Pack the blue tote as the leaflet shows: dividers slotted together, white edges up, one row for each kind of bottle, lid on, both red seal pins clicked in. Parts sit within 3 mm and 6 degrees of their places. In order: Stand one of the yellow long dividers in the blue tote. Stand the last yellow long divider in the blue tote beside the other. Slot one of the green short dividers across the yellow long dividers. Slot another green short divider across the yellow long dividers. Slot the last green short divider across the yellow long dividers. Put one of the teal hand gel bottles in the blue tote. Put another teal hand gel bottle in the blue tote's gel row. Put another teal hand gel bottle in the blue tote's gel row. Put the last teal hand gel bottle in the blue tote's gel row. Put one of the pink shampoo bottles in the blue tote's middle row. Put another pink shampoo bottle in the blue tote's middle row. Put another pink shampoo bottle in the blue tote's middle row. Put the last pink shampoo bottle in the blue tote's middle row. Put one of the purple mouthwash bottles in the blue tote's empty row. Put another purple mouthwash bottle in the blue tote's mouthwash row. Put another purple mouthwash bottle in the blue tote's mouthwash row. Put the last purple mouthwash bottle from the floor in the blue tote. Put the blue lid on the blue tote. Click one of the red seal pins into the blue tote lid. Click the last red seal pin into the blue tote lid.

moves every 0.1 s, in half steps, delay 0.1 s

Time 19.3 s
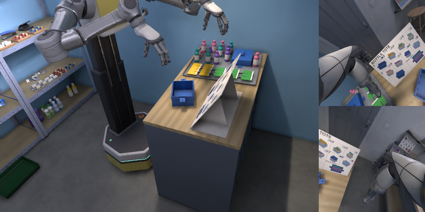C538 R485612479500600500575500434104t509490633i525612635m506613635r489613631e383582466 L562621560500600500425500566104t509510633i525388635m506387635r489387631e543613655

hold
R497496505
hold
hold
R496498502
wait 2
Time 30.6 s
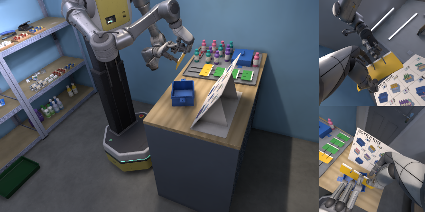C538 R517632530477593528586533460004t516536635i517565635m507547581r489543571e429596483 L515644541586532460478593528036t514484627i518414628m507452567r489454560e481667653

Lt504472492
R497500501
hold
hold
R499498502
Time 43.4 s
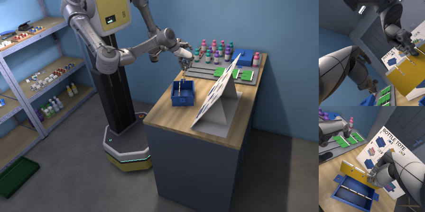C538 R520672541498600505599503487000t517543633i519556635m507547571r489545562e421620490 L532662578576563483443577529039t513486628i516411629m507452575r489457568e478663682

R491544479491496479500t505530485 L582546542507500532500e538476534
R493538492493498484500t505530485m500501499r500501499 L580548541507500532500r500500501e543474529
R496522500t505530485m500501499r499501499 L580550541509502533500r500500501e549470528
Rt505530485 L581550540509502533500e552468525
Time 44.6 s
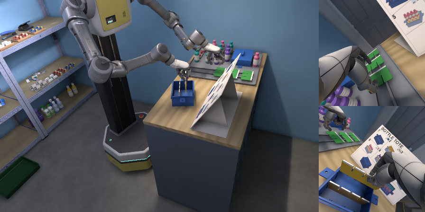C538 R520681537511599499599488489000t517543633i519556635m507549568r488546560e414628492 L582700603513599497410514540039t513487627i516412629m507453580r489456571e511641692

Rt505530485 L520544509505502519500
R496496500 L509534505505502512500
L501516503501500505500
L497504501
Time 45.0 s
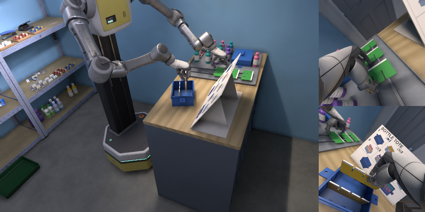C538 R520681537511599499599489489000t517543633i519556635m507549568r488546560e414628492 L586709606500600500409500542039t513487627i516412629m507453580r489456571e515640689

hold
hold
R498500499503500499500 L497508501
R499500497506500501500 L498518499
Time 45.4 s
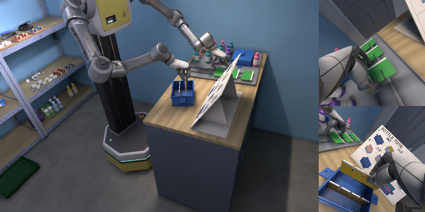C538 R520681537512599499599488489000t517543633i519556635m507549568r488546560e414628492 L586710606500600500409500541039t513487627i516411629m507453580r489456571e514640689

R499500497507500504500 L498522499
R501498498507500504500 L498518496t500498498i500502498
R501498498506500501500 L498510499t501495495i500505495
R498502499506500501500 L497504501i501500500
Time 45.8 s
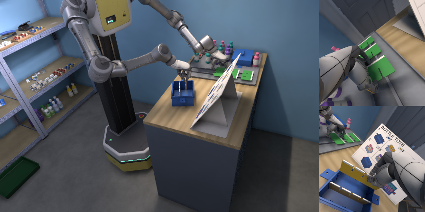C538 R520681537509599504599491489000t517543633i519556635m507549568r488546560e414627491 L586714605500600500409500541037t513485626i516413627m507453580r489456571e514642687

R498510499503500502500 Lt501496498i501501500
R498516499 Lt500491502i502513500m500500499r500500499
R497520501 Lt501481500i503523495m500500496r500500497
R497522501 L497500501t502473496i504530492
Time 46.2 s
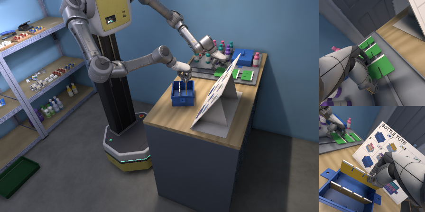C538 R520685537508599506599493489000t517543633i519556635m507549568r488546560e414628492 L586714605501600500409501541036t514484626i517413627m507452578r489456570e513642687

R498526499e500510507 L494490499t502472494m500500497r500500497
R497532501e499512509 L490476494500500496500t502472493i503529491m500500497r500500497
R496536500e499516513 L481460485501498487500t503471492m500500497r500500497
R496540500 L469454473501498482500t503471492i503527491m500500497r500500497
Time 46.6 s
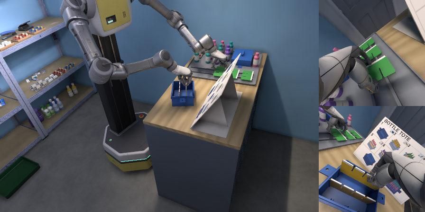C538 R520692537508600506599493489000t517543633i519556635m507549567r488546560e414631494 L585710604505600500409504541036t513485627i517414627m507452574r489456566e512642688

R496540500 L462450466501498478500t503471491m500500497r500499497
R497538501 L461448464501496475500t503471491m500500497r500499497e477524487
R497532501 L462450462499496474500t503471491i502528491m500500497r500499497e478524483
R497524501t504523490i504477489 L458452460499496474500t503471492m500500497e478526478
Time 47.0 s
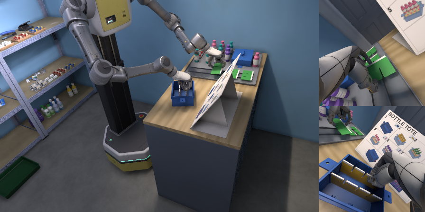C538 R520700537508599506599493489000t517543633i519556635m507549567r488546560e413635498 L578699596522598500410520539036t514484627i518413628m507452570r489455562e507647686

Rt501508497i501492497 L458452460502496473500t503471492m500499498r500499498
R497502501t500499500i500501500 L458452460502496473500t503471491m500499498
R498498499 L458452460501496475500t504471491r500498499
L457454459501496475500t504471491i504527492
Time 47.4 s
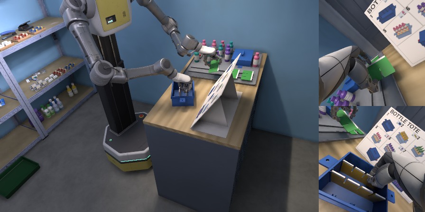C538 R520702537508599506599493489000t517541634i518558636m507549567r488546560e413636498 L570689588540592502414536536036t513485627i516414627m507451568r489454560e502653681

Rt500500499i500500499 L458454457502496473500t504471491
R498494499t500498500i500502500 L456456456500496472500t503471491e488520456
R498472499t499495500i499507500m500499503r500499503 L456458456499496474500t504471491e491516456
R497442501502500501500t499494501i499508500m500499505r500499506 L456460456501496475500t503471491
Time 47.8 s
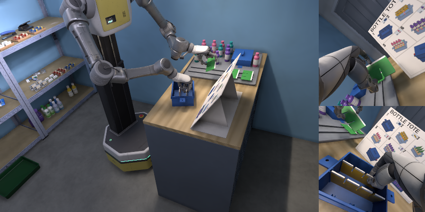C538 R520700537508599506599492489000t517539633i518560635m507549568r488546561e413635497 L562680579556582503422552533036t514484627i517413628m507451567r489453560e498657673

R497414501503498506500t500496501i499505500m500499508r501499506 L456460456502496473500t503471491
R500394500506496510500t500499500m500500505r501499506e532420452 L456460456502496473500t503472491
R501384498510494515500t500501500m500501504r501499505 L458460457501496475500t504472491
R504382498511492520500m500500502r500499504 L459458458501496475500t504472491
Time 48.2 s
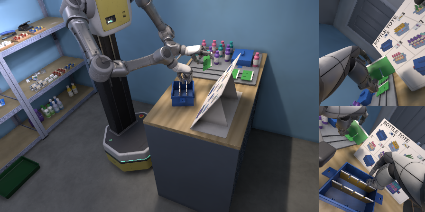C538 R520680537502599511600499491005t516536634i517565635m507548575r489544568e418621488 L554671570571570506432566532036t514484627i517413628m507451567r489453560e495661663

R509382501511490520500m500500502r500499503 L458458460501496475500t504472491e499504449
R518384501511490520500m499500502 L460456461499498474500t504472491
R542394499511492520500m499500502 L462456462501498475500t504471491
R565406498511492520500m500500502 L462458462501496475500t504471491
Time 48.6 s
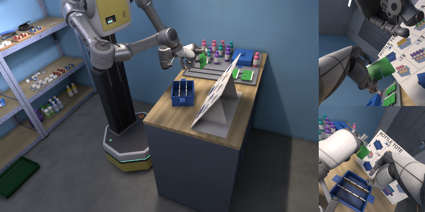C538 R525656536487597518599514497004t516536634i517565635m506548578r489543571e428599484 L546661561583555507445578530036t514484627i517413628m507451567r489453560e495662652

R581412500511492520500 L467462465500496477500t504471491
R582416501512492519500m500499501 L471464470500496479500
R573428505511492518500m500499501 L473468475501498482500
R555448509509492517500 L475472479500498484500
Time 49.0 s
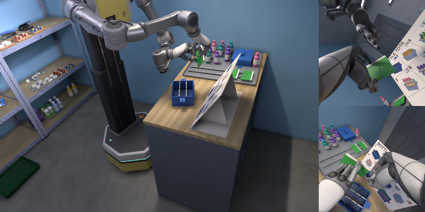C538 R541639537471592526596528506004t516536634i517565635m507547580r489543571e446584494 L540653554590542510457586529036t514484627i517413628m507451567r489453560e494662643

R528482511508494514500 L482478483500498488500
R505512512507496508500 L485482487500500493500e508494477
R493516508502498504500 L491490492500500496500
hold
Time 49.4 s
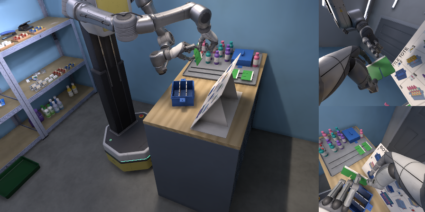C538 R545639539463588529593535511004t516536634i517565635m507547580r489543571e453583501 L537649551593536511463588529036t514484627i517413628m507451567r489453560e495661639

hold
R496498500500500500500
hold
hold
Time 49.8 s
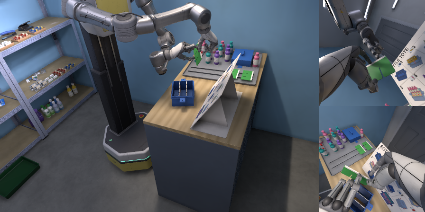C538 R544639539463588529593536511004t516536634i517565635m507547580r489543571e453583501 L537649551593535511463588529036t514484627i517413628m507451567r489453560e495661639

R497506501503496499500
R495514501506494497500
R494518503506494497500
R491518504506494497500
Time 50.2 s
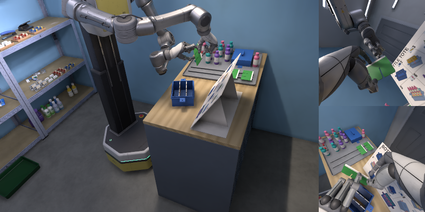C538 R544642539463588531593534515004t516536634i517565635m507547580r489543571e452586501 L537649551593536511463588529036t514484627i517413628m507451567r489453560e495661639

R489520507
R488520509t500501500i499499500
R492512507t501504500i500496500
R494504503
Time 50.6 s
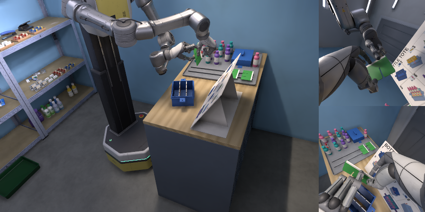C538 R543646541463587531593533517002t516537634i517564635m507547580r489543571e451589500 L537649551593536511463588529036t514484627i517413628m507451567r489453560e495661639

Rt501504500i501495500
Rt501503500i501496500
Rt500503500i500496500
Rt500503500i500495500 Lt505478494i501521495
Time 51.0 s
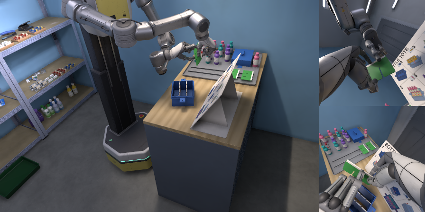C538 R542646541463587532593533517000t517541634i518559636m507547580r489543571e451589500 L537649551593536511463588529036t514484627i518413628m507451567r489453560e495661639

Rt500502500i499500500 Lt502492499i500507499
Rt501511496i502488495m500500499r500500499 Lt500500501i500500501
Rt502522490i505476488m500500497r500500497 L496498500t500501501i501499501
Rt504533483i507469481m500500496 L491496499
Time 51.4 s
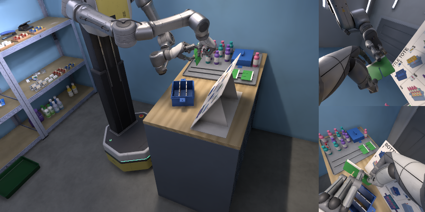C538 R543646541463587532593533517000t517542634i518556636m507547579r489543570e451589500 L537649551593536511463588529036t514484627i517413629m507451567r489453560e495661639

Rt504533483i506471482r500500497 L473488498i500499500
Rt504532484i507468482m500500497r500500497 L451480497
R491506499500492496500t503530485m500500497r500500497 L425472498501500503500i499500500m500501504r500502503
R486514497501484491500t503530486m500500497r500500497 L415472507500500507500t500501500m500501506r500501505
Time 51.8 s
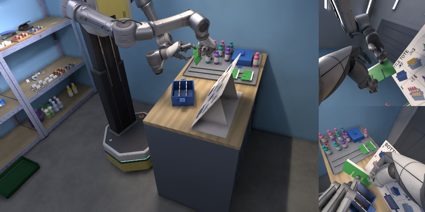C538 R542647541463588531593532519000t518545633i518557635m507547575r489543566e450590500 L528646551593536510462588529037t513485628i517412629m507452568r489453561e490662637

R482522495502476489500t503530486m500500497r500501497e490516497 L456496532500502516500m500500506r500501506
R481526494501472487500t503530486m500500497r500501497e487520495 L510522559498504527500t500501500i499500500m500500507r500501506
R480532495502470485500t503530485m500500497r500501497e483526493 L549540572499504530500t500501500m500500506r500501505e511504578
R479534497503468483500t503530485i507466481m500500497 L566546570500504528500m500501505r500502504e520496581
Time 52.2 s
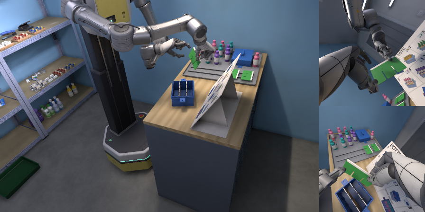C538 R538653539467591524590523538000t518545633i518557636m507547571r489544563e447594498 L526650561585552508448580530038t513486628i516412629m507452577r489455569e487665648

R478532494503466483500t503530485m500501497r500501498 L572546564500504528500e521492579
R476532493502468485500t503530485 L572544560498504527500e520488574
R474532492502468485500t503530485m500501499r500502499 L574544556498504527500m500500501r500500501e522484570
R474532492503468483500t503530485 L578546554500504528500e525478565
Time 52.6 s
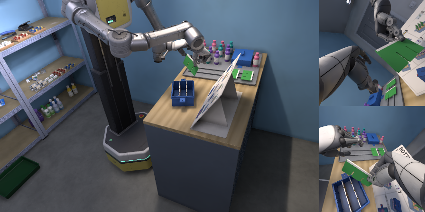C538 R534660537473595518580512559000t518545633i518557636m507548568r489546561e443600496 L542661574573568505434568532038t513486628i516412629m507453580r489457571e492662665

R477532492503468483500t503530485 L581546551500504528500e529476558
R477532492502468485500t503530485 L583546548498504527500e533472551
R476534493503466486500t503530485 L586546543497504529500e534470545
R474532492502466485500t503530485 L587546538499504530500e537468535
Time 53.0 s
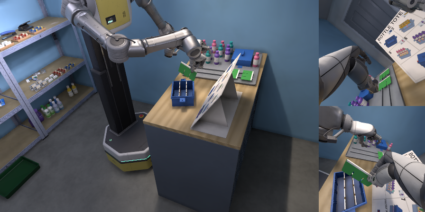C538 R530668535481597514564501577000t518545633i518557636m507548568r489547560e440606496 L560672584557582503422553534038t513486628i516412629m507453580r489457571e498657677

R474532492502468485500t503530485 L588546536500504528500e540468527
R475532491502468485500t503530485 L589546533498504527500e545466519
R474532492503468483500t503530485 L592544528498504527500
R477528492503468483500t503530485 L594544524500504528500
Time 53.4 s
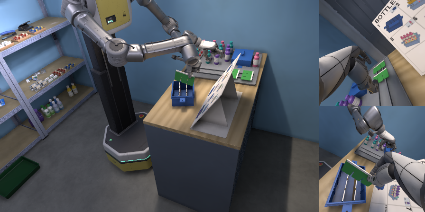C538 R526676533490599512543494590000t518545633i518557636m507548568r489547560e438611497 L578684591538592502414535536038t513486628i516412629m507453580r489457571e506650682

R477522492502468485500t503530485 L595544522500504528500
R481514494501470487500t503530485 L593546519498504527500
R485508494502474489500t503530485 L586548515497504526500
R490504497502478489500t503530486 L575552513498504527500
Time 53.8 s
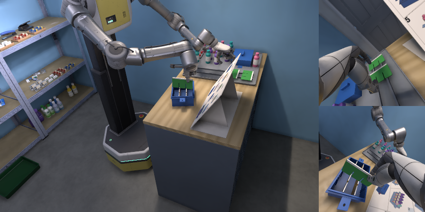C538 R523680532498599512521489597000t518545633i518557636m507548568r489547560e437614498 L598695594518598501409516539038t513486628i516412629m507453580r489457571e517642679

R493506500501482491500t502530486 L556554511499504522500e543472460
R495508501501486494500t502530486 L537552508499502518500
R496504500t502530485 L520546505498502515500
R496500500500498500500t502530485 L508536502500502512500
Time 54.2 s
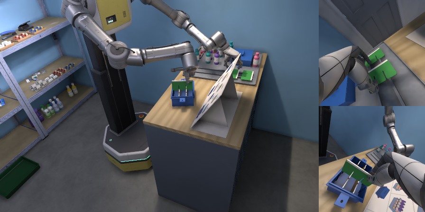C538 R523681532502599513511487599000t518545634i518557636m507548568r489547560e438615499 L606707596503600500409502541038t513486628i516412629m507453580r489457571e524638672

Rt502530485 L500518500
Rt502530485
Rt502530485
Rt502530485
Rt502529485
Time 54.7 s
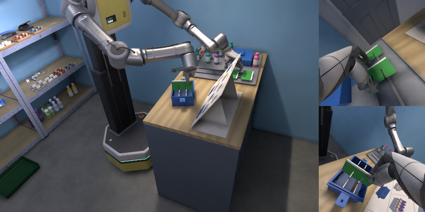C538 R523681532501599513510487599000t518545634i518557636m507548568r489547560e438615500 L607710596500600500409500542038t513486628i516412629m507453580r489457571e524638670

Rt502529485
R497500501500498500500t502529485 L498504499
R498502499499496502500t502529486 L497512498
R498506499499496502500t502529486 L497518498
R497514501t502529486 L498518499
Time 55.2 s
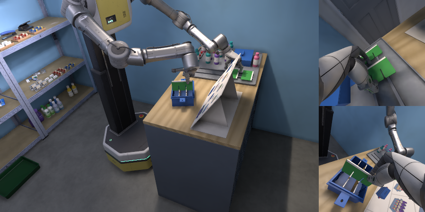C538 R523682531500599512509488599000t518545633i518557636m507548568r489547560e440614501 L606712596500600500409500542038t513486628i516412629m507453580r489457571e524639668

R497520501t502529486 L498512499t501497496i500504496
R496520500t502529486 L497506501500500500500t501495495i500505495
R496522500t502529486
R497528501t502529486 Lt500490501i501511500m500500499r500500499
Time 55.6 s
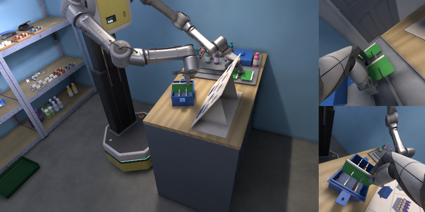C538 R523687531500599512508488599000t518545633i518557636m507548568r489547560e441616504 L607715596500600500409500542037t514485624i516412625m507453580r489457571e523640667

R497534501t502529486 Lt501482499i503522497m500500496r500500497
R497538501t502529486 Lt501474496i504528494
R497540501t502529486 L496496500t502473495i504528493m500500496r500500497
R496540500t502529486 L491484499499500497500t502472493i504528491m500500497r500500497
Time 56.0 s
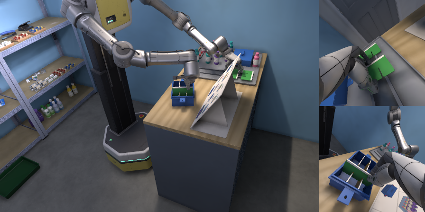C538 R523695531500599512508488599000t518545633i518557636m507548568r489547560e444619509 L607714596500600500409500541036t513485626i516413627m507453577r489456569e523640667

R495534501t502529486 L482470495500498493500t502471493m500500497r500500497
R496526500t502529486 L469462489502496485500t502471492m500500497r500500497
R496514500t500515494i503481492 L456460484502496480500t502471492m500500497r500499497
Rt500499500i500499500 L451458481501496478500t502471492i504528491m500500497r500499497
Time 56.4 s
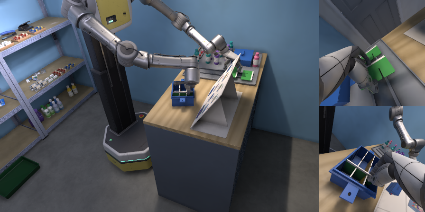C538 R523702531500599513508487599000t518545633i518557636m507548568r489547560e447620515 L603708594508600501409506540036t513485627i516414627m507453573r489456565e519643672

R495498501i499500500 L449456480502496476500t502471492m500500497r500499497
R495498501t500499500i497500499 L449458480503496474500t502471492m500500497e470524508
Ri499500499 L447460479503496474500t502471492m500499498r500499498
Rt500499499i499501499 L449460480502496476500t502471492m500499498
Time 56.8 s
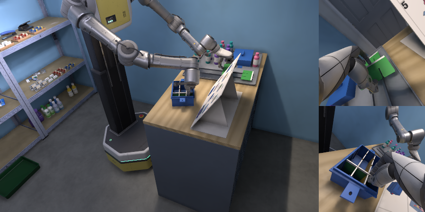C538 R523703531500599512508488599000t517543634i518559636m507548568r489547560e447621514 L593699590525597503410523537036t513485627i516414627m507453569r489455562e512648675

R497484501t500496500i499505500m500500501 L449460480502496476500t502471491m500499499r500499499
R496460500t499493500i499507499m500499505r500498505e491484472 L449460480502496476500t502471491r500499499
R497434501499504502500t499493501i499506500m500499504r500497507 L447458479503496474500t502471491
R499412502500514504500t499497501i499502500m500499508r500497507 L447460479503496474500t502471492
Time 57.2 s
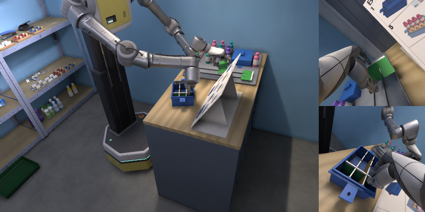C538 R523697531500599512509488599002t516538634i517564635m507548571r489545563e443618508 L584691586542591505414538535037t513485627i516414627m507452568r489454560e505653674

R509404505501524510500r500499506 L449460480502496476500t502471492
R523408508502530513500i500499500m500500505 L449460480502496476500t502471492e485514482
R534414513501534514500r500500503 L451460481503496474500t502471491
R538416515500534516500m500500502 L454462480503496474500t502471491
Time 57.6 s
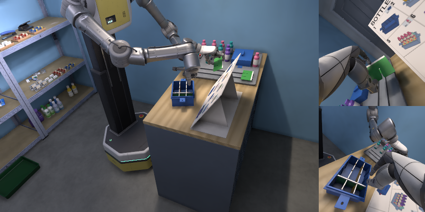C538 R527678533494599512528490596004t516536635i517565635m507547578r489544570e442611501 L574682582558581508422552533037t513485627i516414627m507452568r489454560e500657672

R537416516501534514500m499500502e519452495 L452460479502496476500t502471491
R535414515499534513500e521450496 L449460480502496476500t502471491
R532414516499534513500e522450499 L449460480503496474500t502471492
R533414519501534514500e521450503 L451460481503494474500t502471492
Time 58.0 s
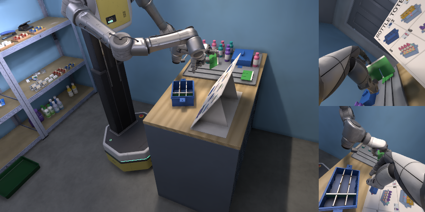C538 R535660536486598514552495585004t516536635i517565635m506547580r489543571e446601499 L564673578571570511431565532037t513485627i516414627m507452568r489454560e497659667

R532416521501536514500e523450504 L454460480502494476500t502471492
R530416524499534513500 L452460479502496476500t502471491
R529416526499534513500 L454458480503496474500t502471491
R528416528499534513500 L454460480503496474500t502471491
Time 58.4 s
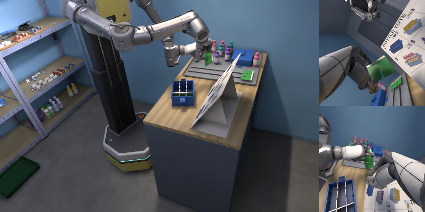C538 R543642541479596518572502569004t516536635i517565635m506547580r489543571e450590500 L555664574582555514443576531037t513485627i516414627m507452568r489454560e494661662

R524426527499534513500 L454460480502496476500t502471492
R516442528499534513500 L454460480502496476500t502471492e503502467
R508466530499534513500 L457462482502496476500t502471491
R500490528499534513500e507480504 L461466484503496479500t502471491
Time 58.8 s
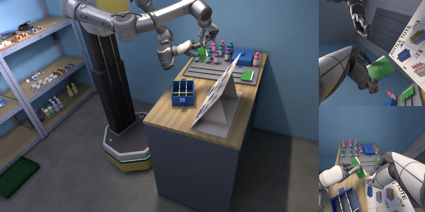C538 R548628547474594524587512549004t516536635i517565635m506547580r489543571e454581502 L546655570590539518457585531037t513485627i516414627m507452568r489454560e494662656

R492512526499532513500 L466472487503496483500t502471491
R487530523500528512500 L472474489502496485500t502471491
R485536519499524509500 L475478491501498487500t502471491
R486534513500518507500 L480484491501498491500t502471491
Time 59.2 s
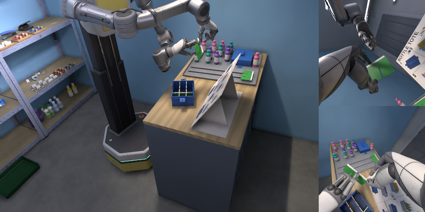C538 R547632553471591529594521528004t516536635i517565635m506547580r489543571e453581501 L540648568594527521468589531037t513485627i516414627m507452568r489454560e493662652

R488524509500510504500 L487488495501498494500t502471491
Lt502471492
R495500501500502500500 Lt502471492
Lt502471491
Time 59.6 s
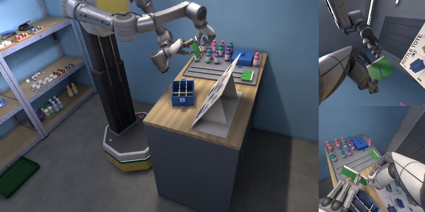C538 R545636554471590531595523522004t516536635i517565635m506547580r489543571e453583501 L538647567595523521471590532037t513485627i516414627m507452568r489454560e493662650

L497498501t502471491
R496504502501496498500 Lt502471491
R493518508503492495500 Lt502471491
R490526510503494495500 Lt502471491
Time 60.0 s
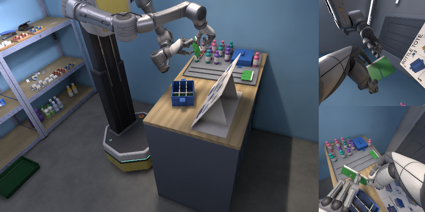C538 R545637555471590531595523523004t516536635i517565635m506547580r489543571e452585501 L538647567595523521471590532037t513485627i516414627m507452568r489454560e493662650

R487530511 Lt502471491
R489522507t501504500i500497500 Lt502471491
R493512505500498500500t501506500i500495500 Lt502471491
R495502501 Lt502471491
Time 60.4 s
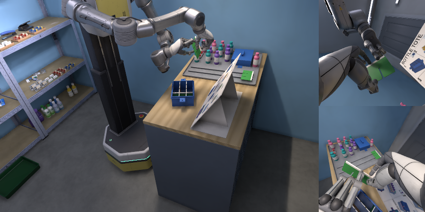C538 R543643556472590532595521525002t516538635i517564636m506547580r489543571e451588500 L538647567595523521471590532037t513485627i516414627m507452568r489454560e493662650

Rt501505500i501495500 Lt502471491
Rt501505500i501495500 Lt502471491
Ri501495500 Lt502471491
Rt501507497i501493497 Lt501485497i502515497
